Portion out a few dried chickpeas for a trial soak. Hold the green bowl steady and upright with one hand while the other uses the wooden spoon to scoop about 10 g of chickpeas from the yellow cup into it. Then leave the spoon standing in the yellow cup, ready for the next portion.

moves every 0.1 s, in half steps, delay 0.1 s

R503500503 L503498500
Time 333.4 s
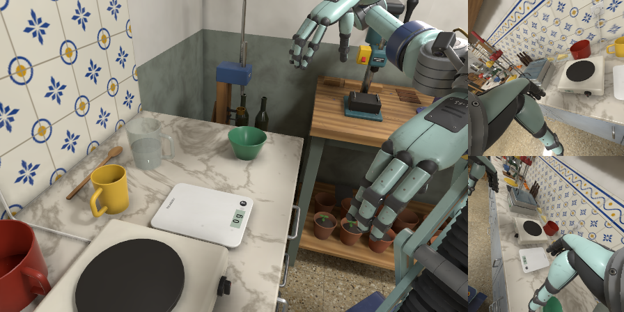C534 R550548413501600499413501450096t515488623i521606624m504606625r487607622e601534498 L552561319500600499586500550096t515512623i521394624m504394625r487393622e613518261

R487502504497498497500 L503498503
R463510503489498492500
R436518502483496486500
R415524501479494482500
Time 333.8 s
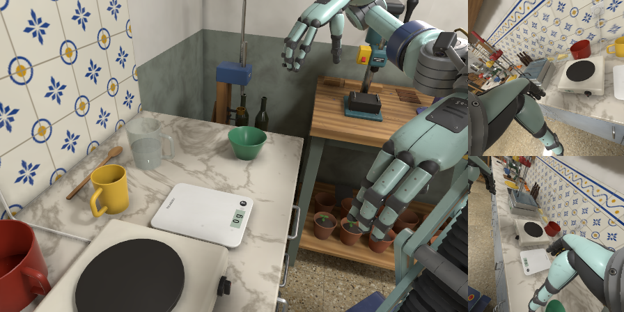C534 R545549412506600494414502449096t515488623i521606624m504606625r487607622e601534497 L552561319500600499586500550096t515512623i521394624m504394625r487393622e613518261

R402528500476494479500
R401528498474496478500
R404528498476496479500
R404528498476494479500 L504498501
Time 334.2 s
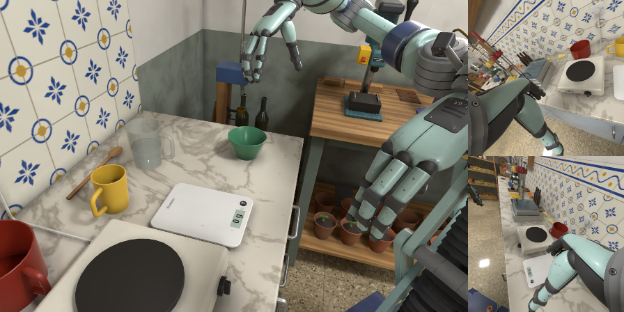C534 R524555410523594476417507445096t515488623i521606624m504606625r487607622e591536495 L552561319500600499586500550096t515512623i521394624m504394625r487393622e613518261

R405530499477496480500
R408532499480500483500
R409536498483502486500
R412536498484504490500
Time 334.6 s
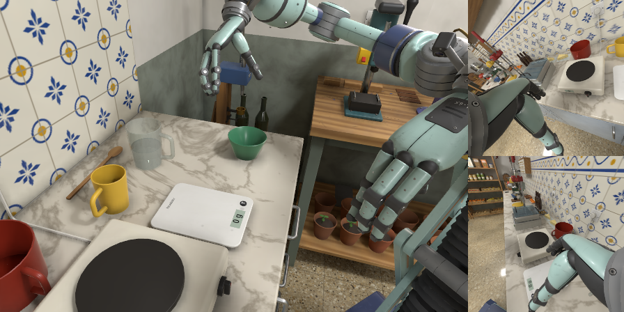C534 R503562409537585462419510442096t515488623i521606624m504606625r487607622e574542489 L552561319500600499586500550096t515512623i521394624m504394625r487393622e613518261

R414538499487508493500
R417540499491510494500
R418544498494514497500
R418544498496516501500
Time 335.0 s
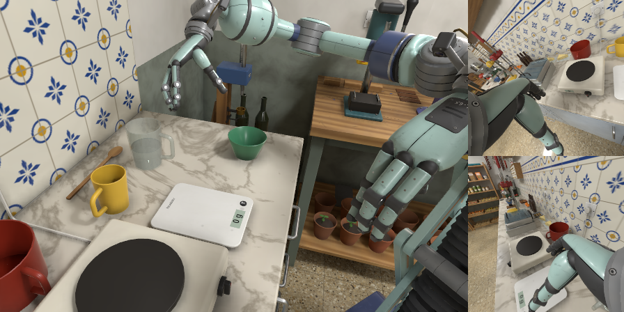C534 R483571408541578453417510446096t515488623i521606624m504606625r487607622e560550479 L552561319500600499586500550096t515512623i521394624m504394625r487393622e613518261

R421546498499520504500
R425548499503522506500e447522437
R426550501506524508500
R425548499507526510500
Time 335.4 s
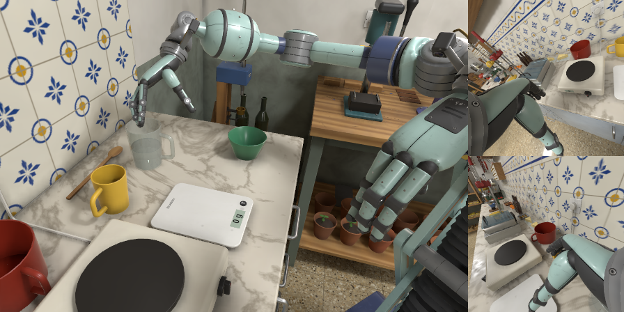C534 R464582407532579448410509458096t515488623i521606624m504606625r487607622e552556469 L552561319500600499586500550096t515512623i521394624m504394625r487393622e613518261

R425550499510528510500
R425550499510528510500
R425550499507528510500
R426550498507526510500
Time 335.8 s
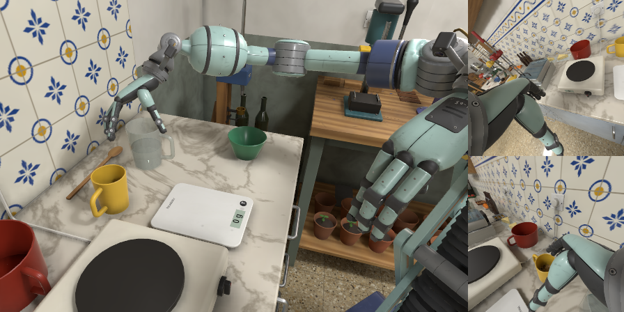C534 R446594406517584448403506477096t515488623i521606624m504606625r487607622e545560460 L552561319500600499586500550096t515512623i521394624m504394625r487393622e613518261

R436544496507524510500
R452532498507520510500
R472518500504514507500
hold
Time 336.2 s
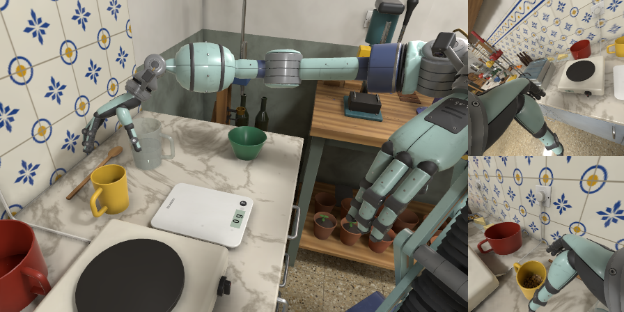C534 R432605406505587450400501493096t515488623i521606624m504606625r487607622e539563446 L552561319500600499586500550096t515512623i521394624m504394625r487393622e613518261

hold
hold
hold
hold
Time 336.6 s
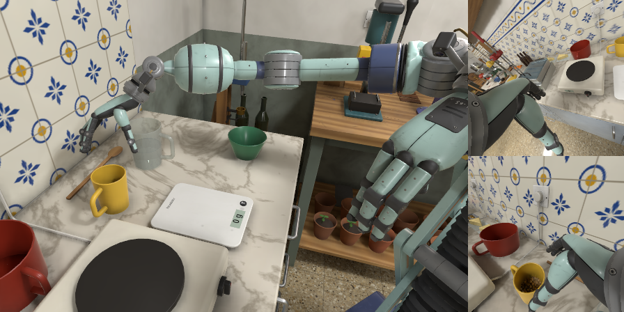C534 R431605406503587450400500494096t515488623i521606624m504606625r487607622e538563444 L552561319500600499586500550096t515512623i521394624m504394625r487393622e613518261

hold
R511494500
hold
hold
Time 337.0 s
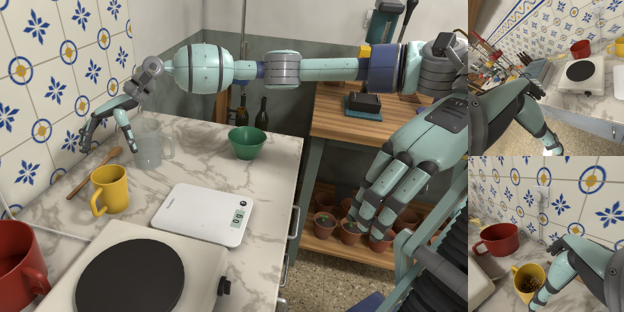C534 R431604405503587450400500494096t515488623i521606624m504606625r487607622e538563444 L552561319500600499586500550096t515512623i521394624m504394625r487393622e613518261

R511496503
hold
R510500498
R511508494
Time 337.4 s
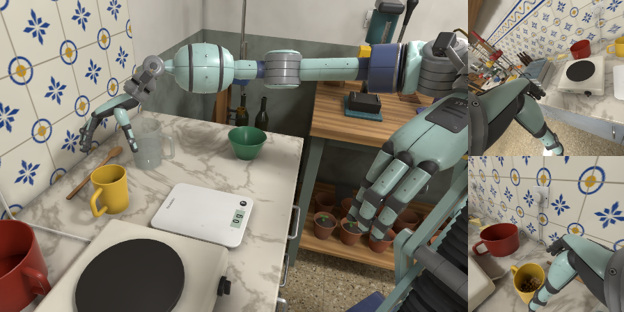C534 R431604406503587450400500494096t515488623i521606624m504606625r487607622e538563445 L552561319500600499586500550096t515512623i521394624m504394625r487393622e613518261

R511518489
R511528483
R511534477
R511536477
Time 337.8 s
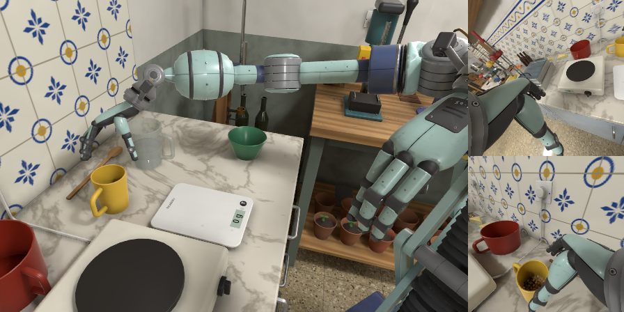C534 R431610403503587450400500494096t515488623i521606624m504606625r487607622e538565443 L552561319500600499586500550096t515512623i521394624m504394625r487393622e613518261

R512536476
R514536477
R513534479
R514528483
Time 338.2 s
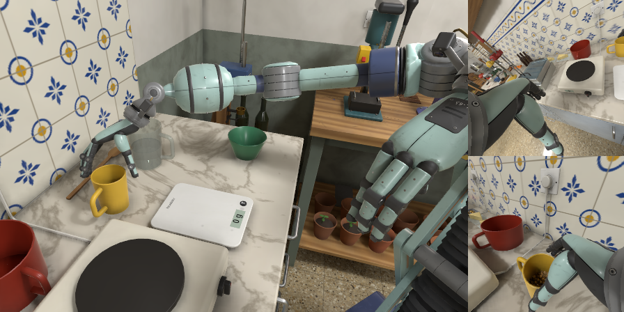C534 R431618397503587450400500494096t515488623i521606624m504606625r487607622e538569440 L552561319500600499586500550096t515512623i521394624m504394625r487393622e613518261

R514520486
hold
R513500498
hold
